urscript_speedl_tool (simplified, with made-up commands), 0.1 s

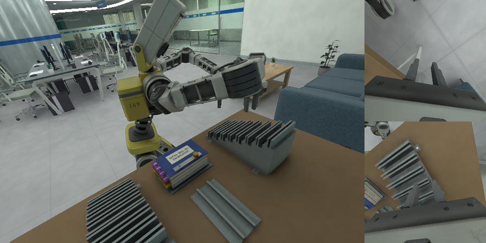R 272 384 662, 0 100 0, 94 0 33, 32. L 193 513 964, -1 100 0, 30 0 95, 32. Base. Camera 544, -6 54 84, 99 11 0

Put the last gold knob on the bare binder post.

right: speedl(in_tool([-0.001, -0.001, -0.047, -0.08, 0.04, 0.13]), a=5)
right: rq_move(174)
left: speedl(in_tool([0.000, 0.000, 0.000, 0.00, 0.00, 0.00]), a=5)
left: rq_move(181)
set_base([0.000, 0.000, 0.00])
